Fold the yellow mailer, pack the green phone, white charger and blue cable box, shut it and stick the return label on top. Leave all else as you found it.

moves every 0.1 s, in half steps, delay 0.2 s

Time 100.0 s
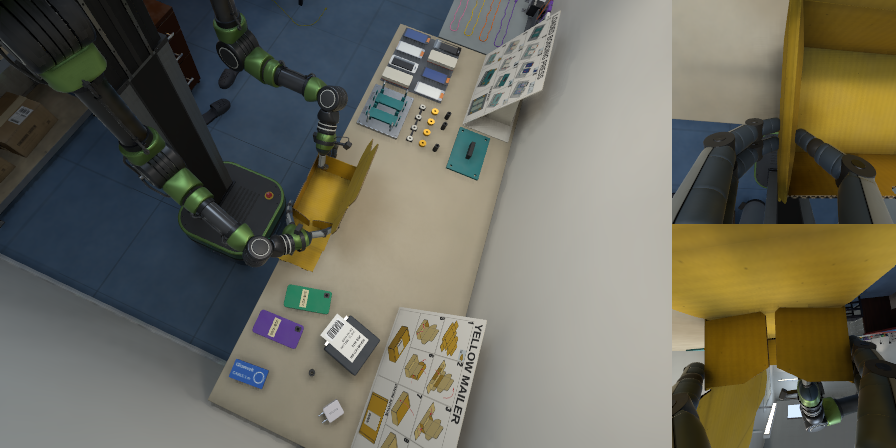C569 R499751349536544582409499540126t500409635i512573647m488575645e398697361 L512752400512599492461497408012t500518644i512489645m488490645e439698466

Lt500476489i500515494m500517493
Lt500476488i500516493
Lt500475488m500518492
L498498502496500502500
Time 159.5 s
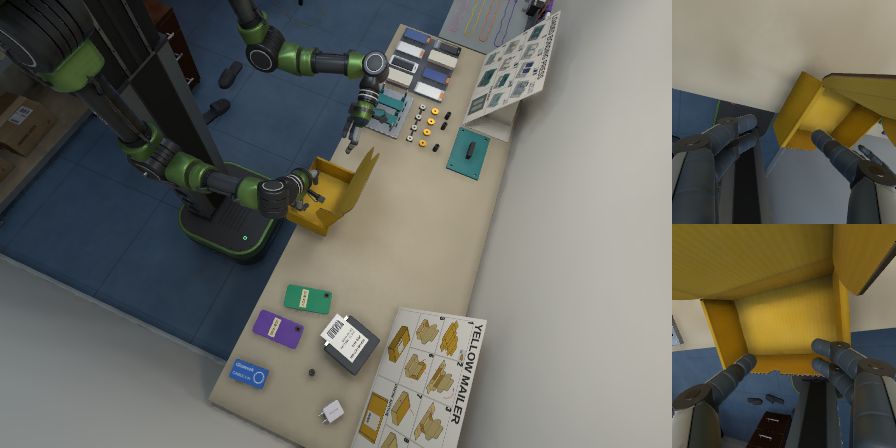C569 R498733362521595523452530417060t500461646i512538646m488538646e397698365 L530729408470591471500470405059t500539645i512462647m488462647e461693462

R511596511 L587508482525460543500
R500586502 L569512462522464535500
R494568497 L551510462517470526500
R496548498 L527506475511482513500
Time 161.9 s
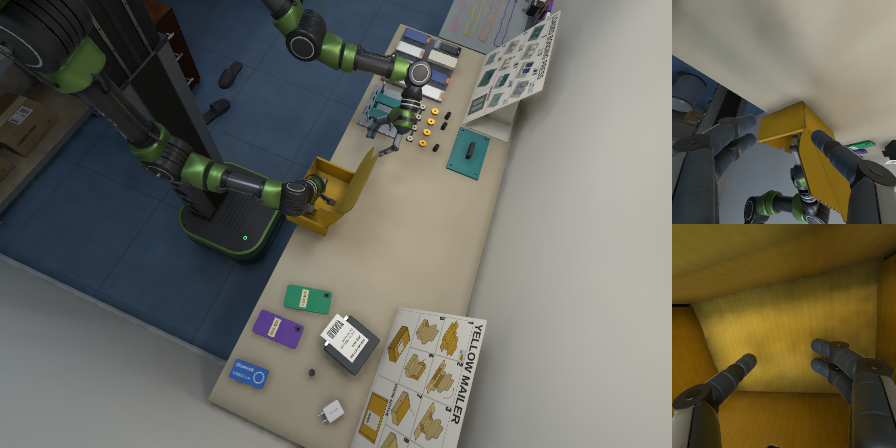C569 R503757366515598516452521415059t500461646i512538647m488537647e404697364 L552731407445580474540497408059t500539645i512462647m488462647e492675456

Rm500507502 L461498457498498500500
L452498476490500501500
Rm500508502 L449494506480504498500
Ri500503500 L443494525467506490500
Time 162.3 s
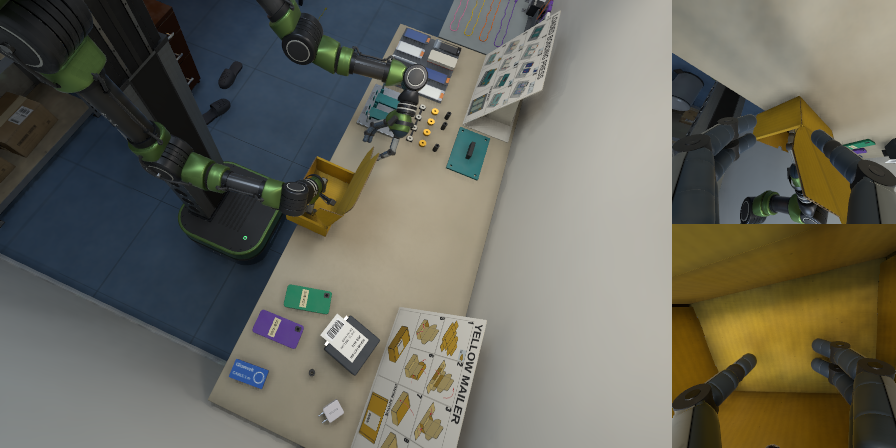C569 R503757366514598516451521415060t500461646i512538647m488537646e404697364 L548731402446580474540497409059t500539645i512462647m488462647e488678455

L438496527456508479500
L438498513451510468500
Rm500509502 L444496497452514462500
L452496482457514457500
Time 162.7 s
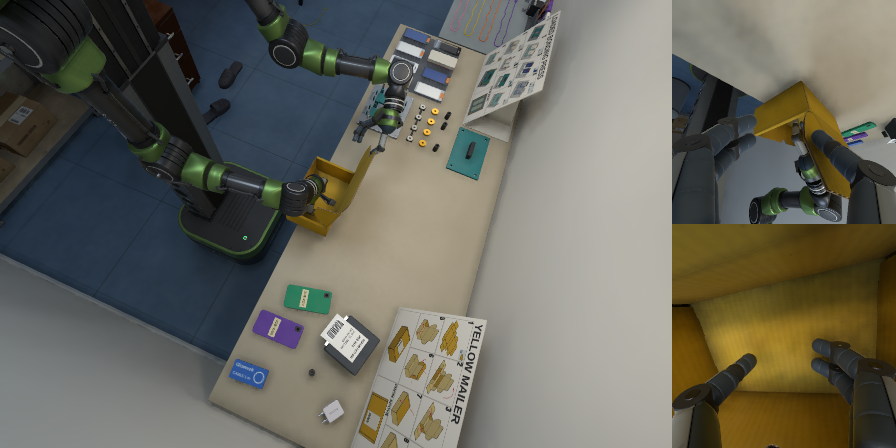C569 R503757366514598516451521415060t500461646i512539647m488537646e404697364 L539730403449577462537480409060t500539645i512462647m488462647e477686459

Ri500502500 L461494471461514453500
L468494462466516448500t500501501
L475492455472518446500
Ri500501500 L482490446483520444500t500504501
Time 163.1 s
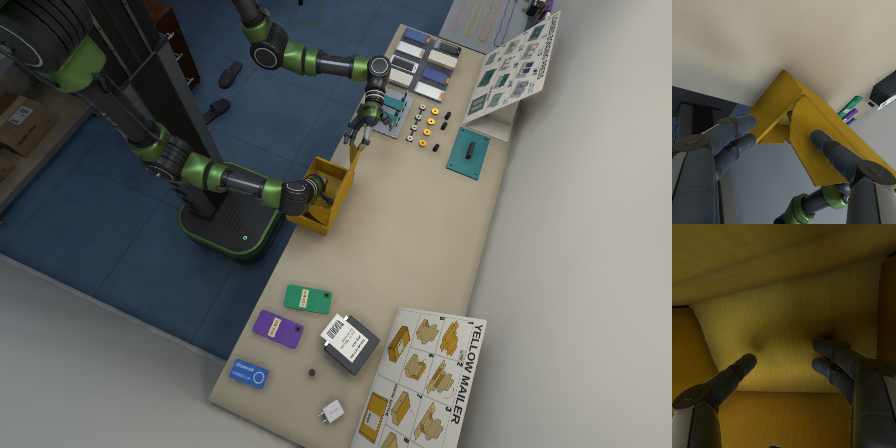C569 R503757366514598516451521415060t500461646i512539646m488538646e404697364 L531729402465576445521449416058t500537645i512462647m488462647e462693464

L491486439493520443500t500505501
L504482432507520442500t500506500
Ri500499500m500509502 L514484431519518446500t500506500
L524486436530512453500t500506500
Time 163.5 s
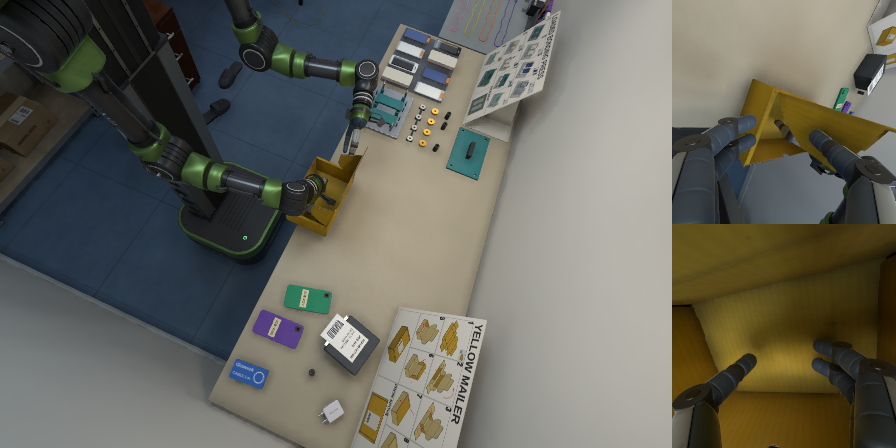C569 R503757366514598516451521415061t500461646i512540646m488538646e404697364 L529728395482577438497437423057t500536646i512462647m488462647e455695464

L529490445535506462500
Ri500498501 L531494459527502475500
Rm500510503 L530500471518500486500t500502500
L526506485t500501500
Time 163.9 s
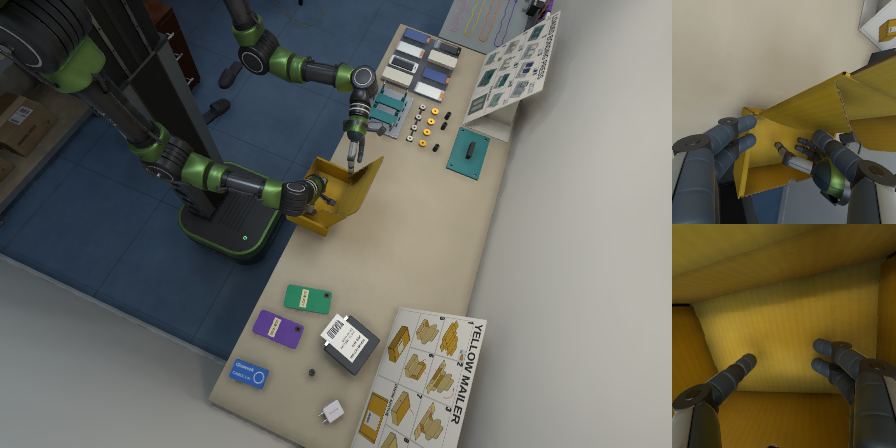C569 R503757366515598516452521415060t500461646i512539646m488537646e404697364 L532725383504587451470454416061t500541646i512462647m488462647e457694459

Ri500499500m500511503 L517506492
Ri500499500m500512502 L498500504498498502500t500499500
L478494516493500505500t500498500
L464496530482500514500
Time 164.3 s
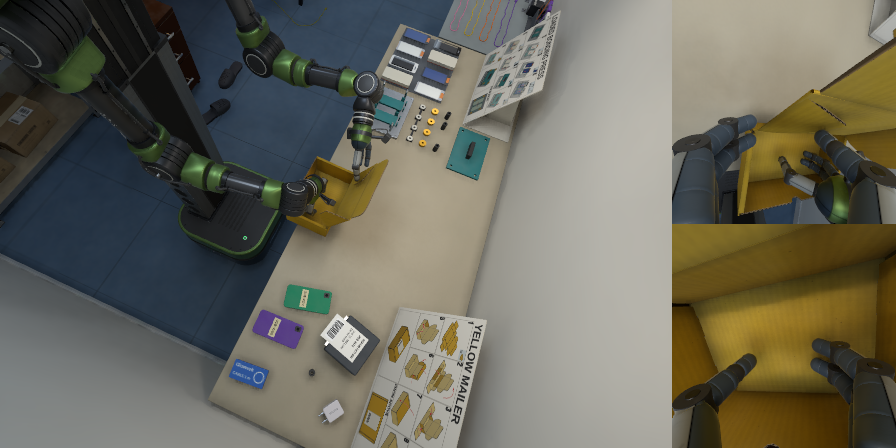C569 R503757366515598516451521415059t500461646i512538647m488536647e404697364 L537726379509590458467463413063t500543646i512462647m488462647e461692456

Rm500513502 L463500542471500525500t500497500
L468510551467494536500
L475514555471488543500t500498500
L485514555481486544500
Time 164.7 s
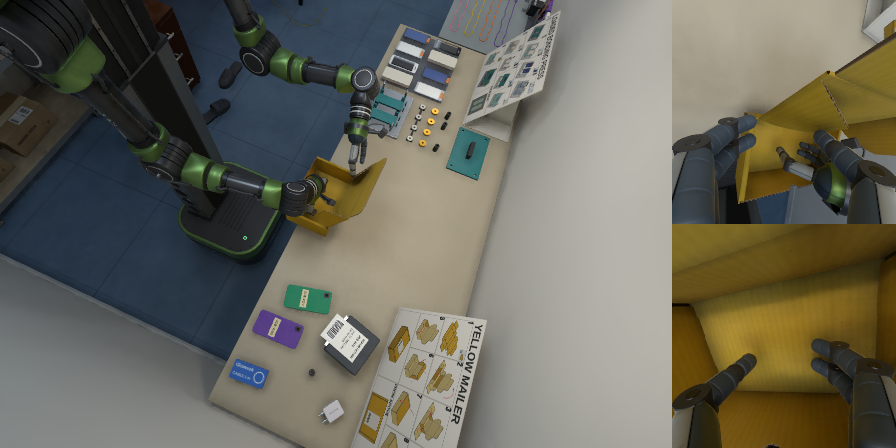C569 R503757366515598516452521415059t500461646i512538647m488537647e404697364 L532725383503587450470453417061t500541646i512462647m488462647e457694459

L492514551491486545500t500499500
L499510546501486544500
Rm500513502 L499508544507490541500
Rm500513501 L496500548509500525500
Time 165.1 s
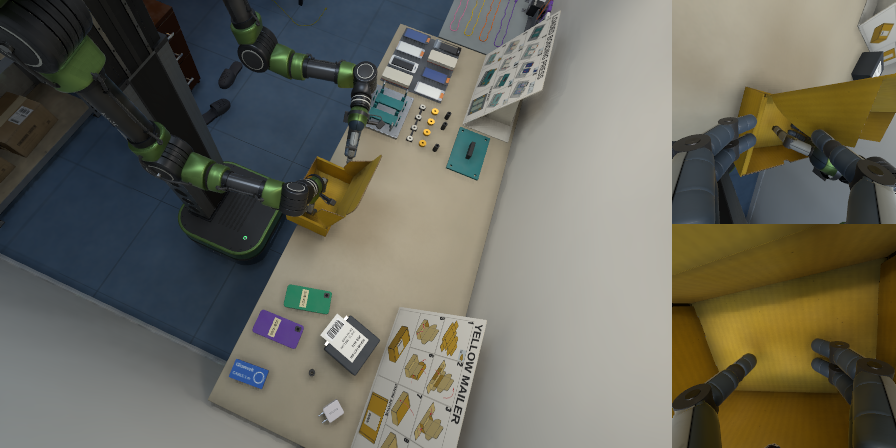C569 R503757366514598516452521415060t500461646i512538647m488537647e404697364 L529727391488578439487438423060t500539646i512462647m488462647e455695463

Rm500514501 L490492549511512507500
L484484548511522491500t500501500
L483482542510524485500
L487486529506520487500
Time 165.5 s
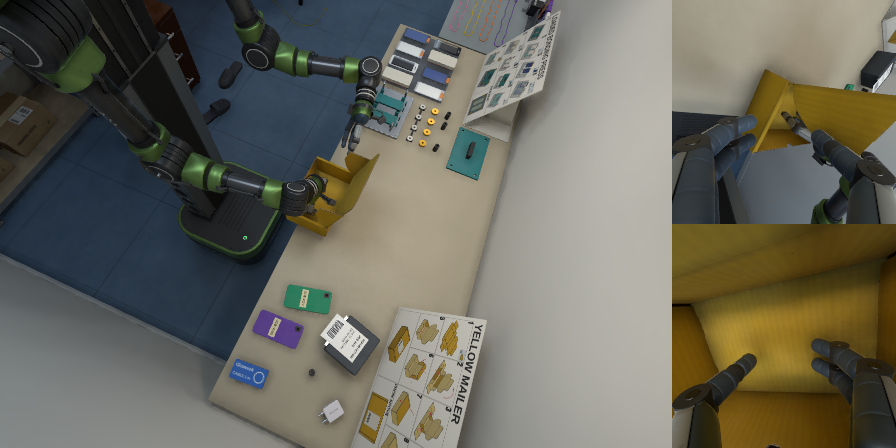C569 R503757366514598516451521415060t500461646i512538647m488538646e404697364 L528728401474576441503439420059t500539646i512462647m488462647e457694465

hold
Ri500500499
hold
hold
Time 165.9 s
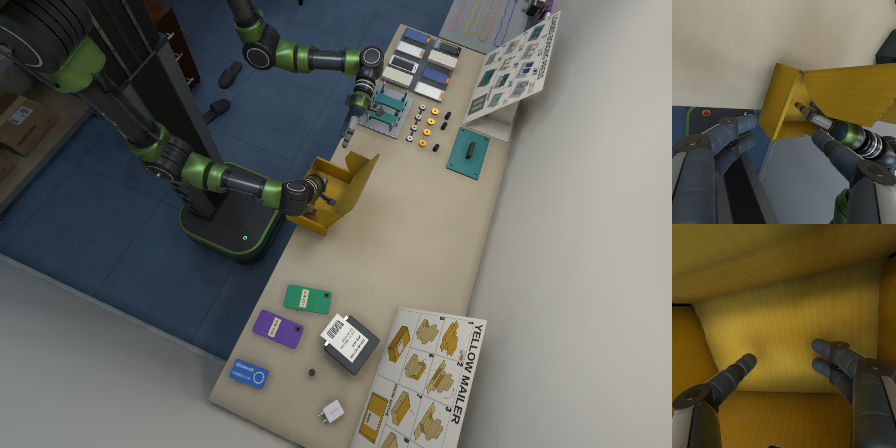C569 R503757366515598516452521415060t500461646i512538647m488538646e404697364 L525726407473581447489443418060t500539646i512462647m488462647e458694465

Ri500501500m500514502
L498500498
hold
L498500496
hold
L498500498
hold
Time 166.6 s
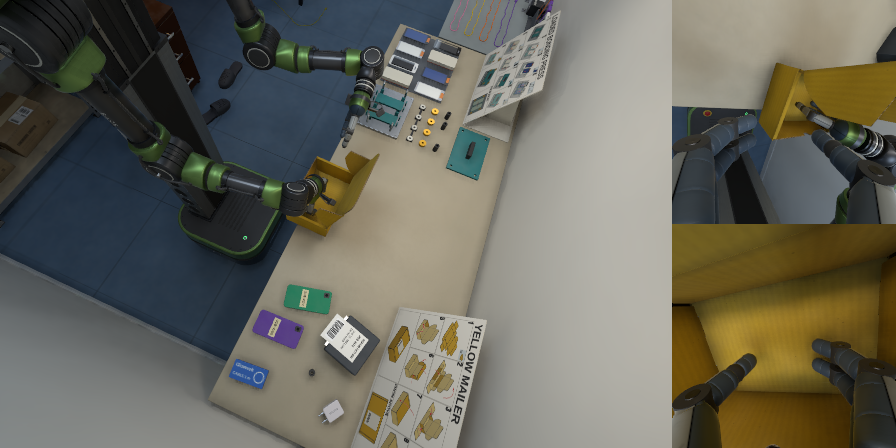C569 R503757366515598516452521415060t500461646i512538646m488538646e404697364 L525726407473581448488443418060t500539646i512462647m488462647e458694465

hold
R498508500497500494500t500492500i500508501m500524501 L499498508504500496500
R502500498489500487500t500485500i500515501m500533499 L500498516511498491500
R511490495479500477500i500514500m500536497 L500498530520498484500
R517486494472500468500m500535495 L499498540527498477500
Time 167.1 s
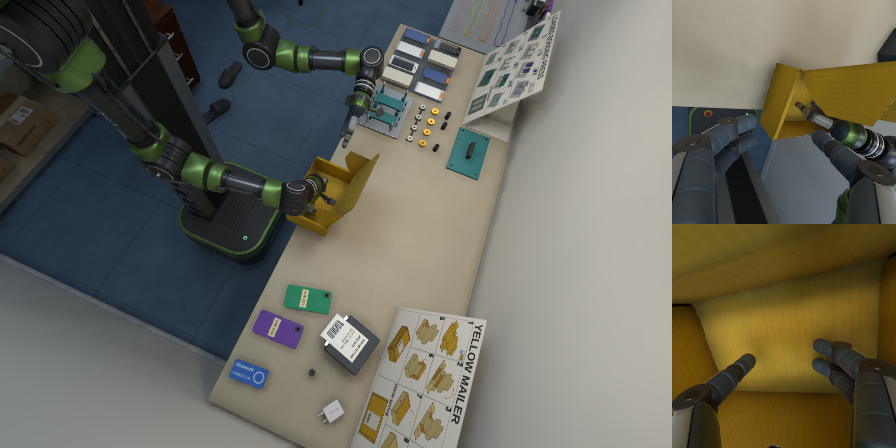C569 R504757367515598515452521415066t500458646i512542647m488539647e404697364 L525726407474582449488444418060t500539646i512462647m488462647e458694465

R525492493467504460500m500526494 L500498548531498474500
R533498496463508455500m500497500 L500498552534498472500
R537508496463510453500m500483503 L500500554534498472500
R541512497463510453500m500479503 L500500552533498474500
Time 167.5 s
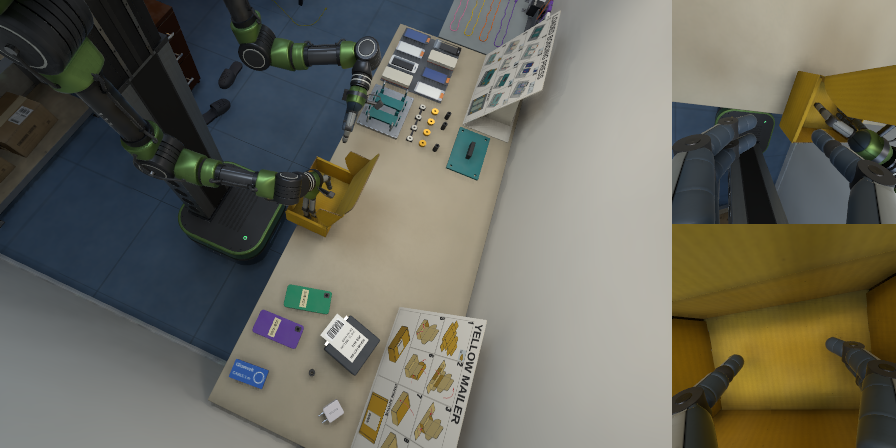C569 R507755365530595501454515413100t500447646i512553647m488574644e398698366 L526726413484590460483457411060t500539646i512462647m488462647e454696466

R541514493469510458500 L501500542527498477500
R546510489476508467500m500492501 L500500530520498482500
R548510484486504480500m500495501 L500500518
R555508478m500495501 L499500508506500497500
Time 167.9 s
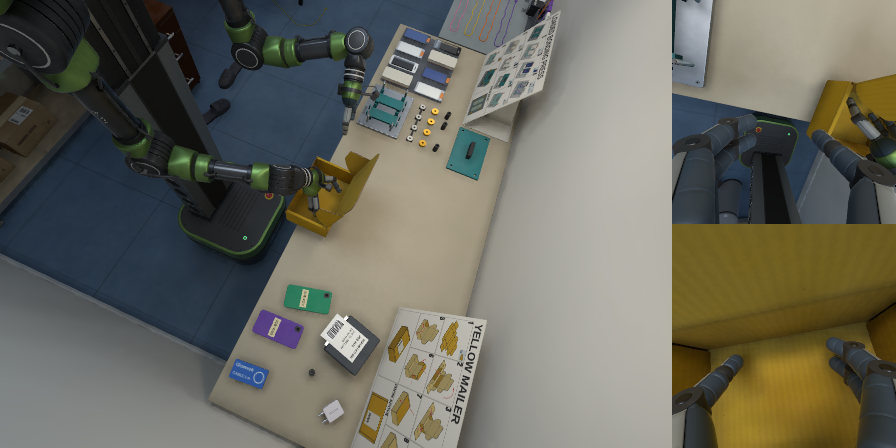C569 R515757364553582479452509413092t500446646i512553647m488557646e392698368 L527726422499597477479478405060t500539646i512462647m488462647e449697467

R557506477m500495501
R557506477m500495501
R555504476
R555506476504498498500
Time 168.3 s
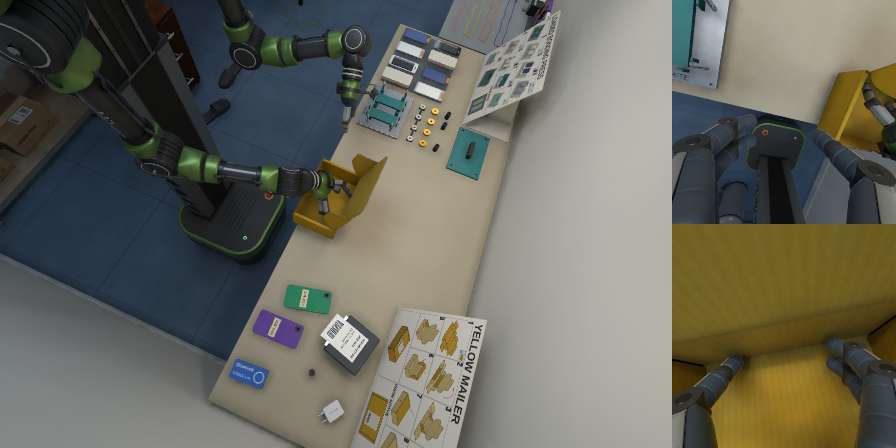C569 R525757360559576472451506413091t500446646i512553647m488554646e398698368 L527726425503598483479484404060t500539646i512462647m488462647e447697467

R555506476i500499500
R555506474
R555506474
R551502478502498498500m500498502
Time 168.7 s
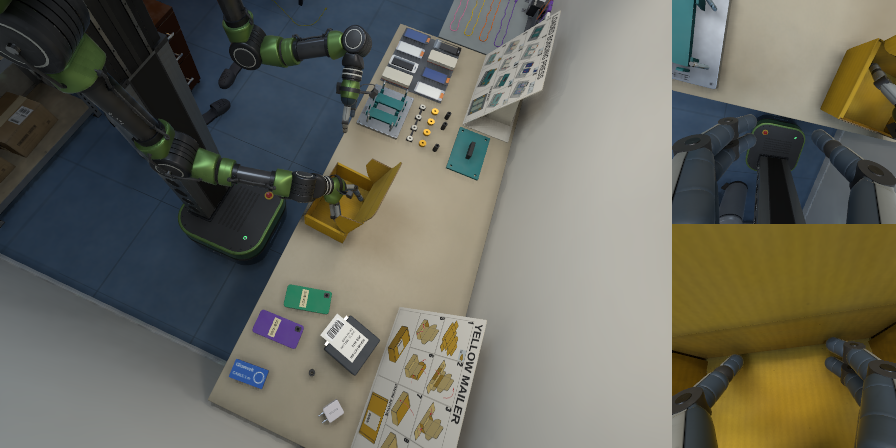C569 R533757357559576472451506413090t500446646i512553646m488552646e408696366 L527726425503598483479484404060t500539646i512462647m488462647e447697467

R517484492
R479458508504496500500
R442428517509494509500
R423406519514490520500m500501499
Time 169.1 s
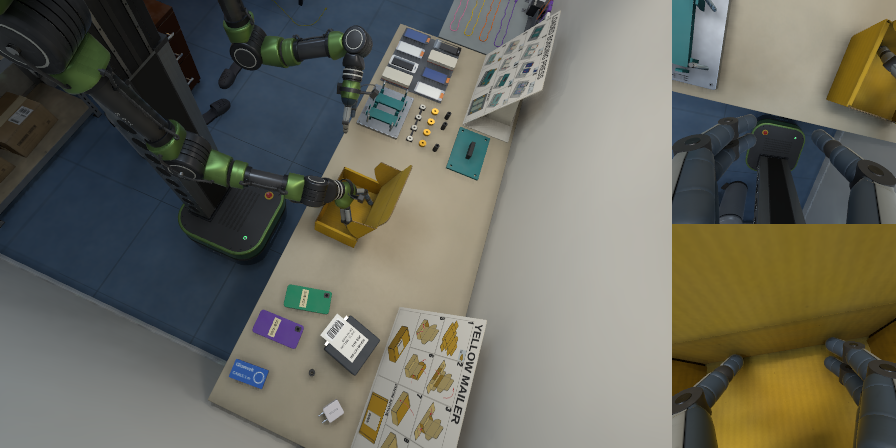C569 R542757353559576472451506413089t500446646i512553646m488552647e417694364 L527726425503598483479484404060t500539646i512462647m488462647e447697467

R414396514518488532500m500502499
R416398508520486539500
R431412504516488536500
R447434502513490530500
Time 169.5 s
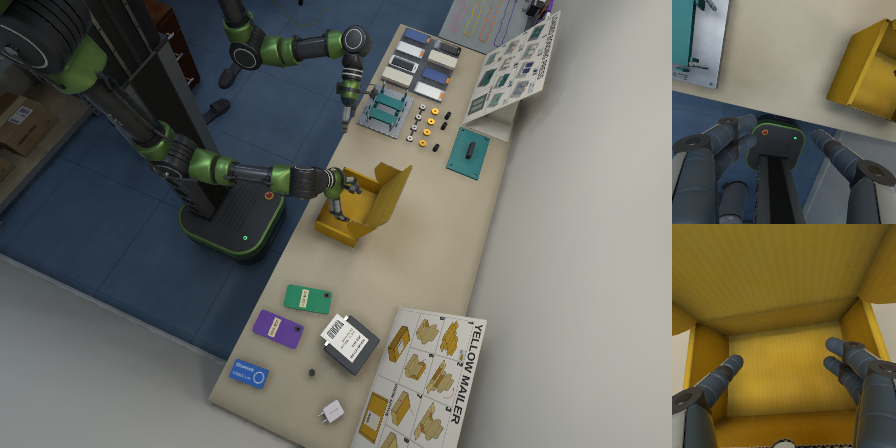C569 R530743356553582481455508411089t500446646i512553646m488551647e408696365 L527726425503598483479484404060t500539646i512462647m488462647e447697467

R470460500508494519500
R484480500 L498498500
hold
hold
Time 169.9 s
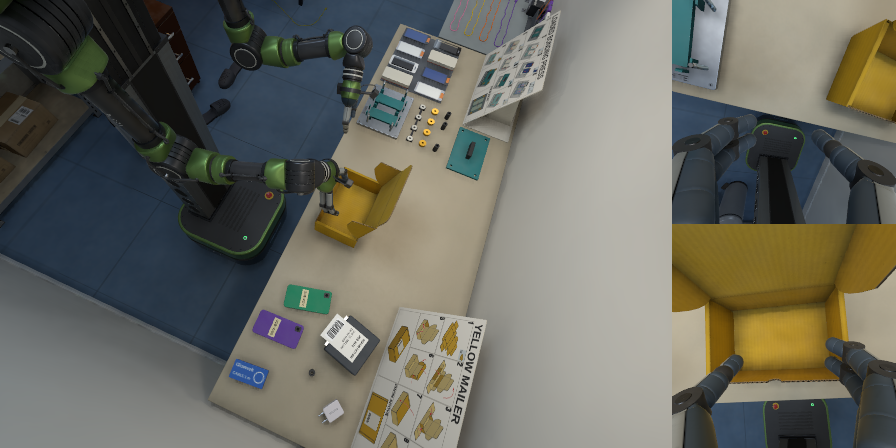C569 R520730357538592491459508409090t500446646i512553646m488553647e408696364 L527726425503598483479484404060t500539646i512462647m488462647e447697467

hold
hold
hold
hold
R496498502 L498500502
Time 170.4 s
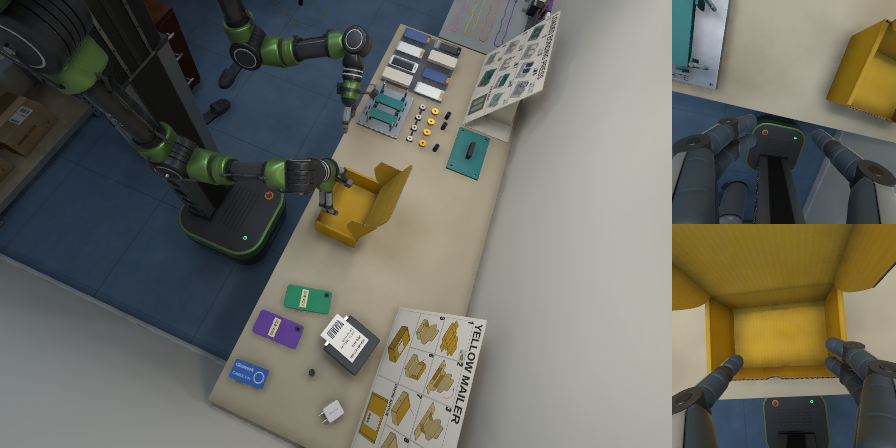C569 R520730357537593491460508409090t500446646i512553646m488553647e409696364 L527726425503598483479484404060t500539646i512462647m488462647e447697467

hold
hold
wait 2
R486500478502504500500t500491500i500509500m500509500
R474498451504510502500t500483500i500517500m500517500
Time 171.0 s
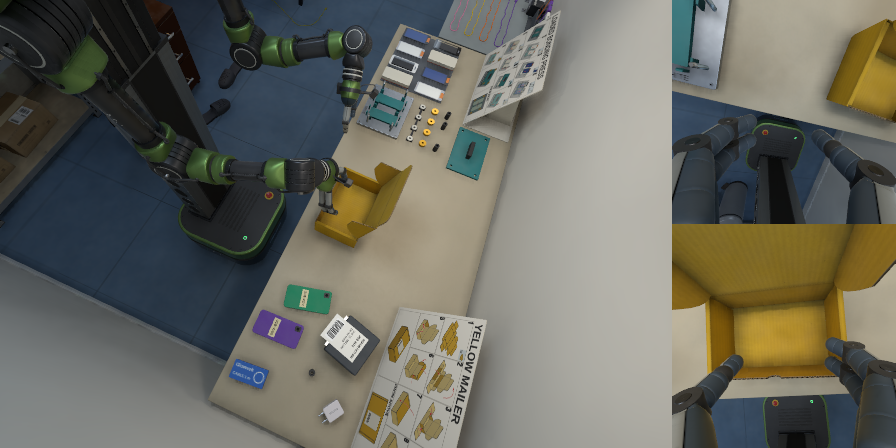C569 R519730357537593491460508409090t500446646i512553646m488553647e409696364 L527726425503598483479484404060t500539646i512462647m488462647e447697467

R454498414505520505500t500479498i500524498m500524497
R439498386505526505500t500474492i500527492m500527492
R429500369505530507500t500476488i500524488m500524488
R427500366505532507500
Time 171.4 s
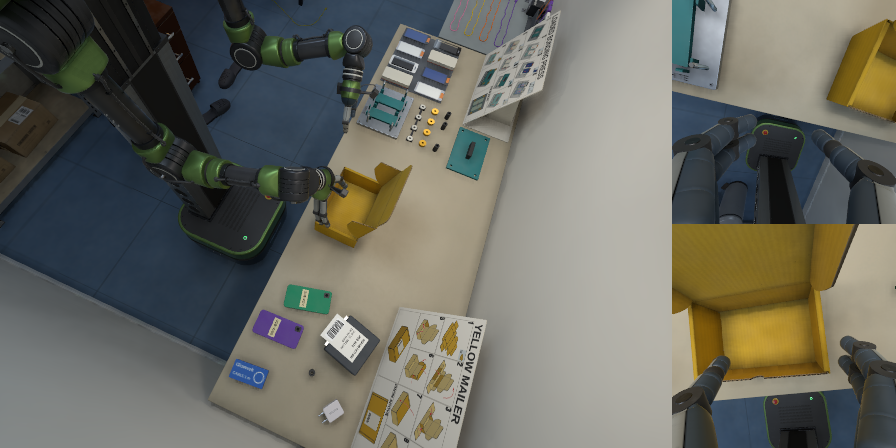C569 R515730348535593491453509412126t500428645i512572646m488572646e407696363 L527726425503598483479484404060t500539646i512462647m488462647e447697467

R435500369507536509500
R444504377507540509500
R459508386509548511500
R472512396511556511500
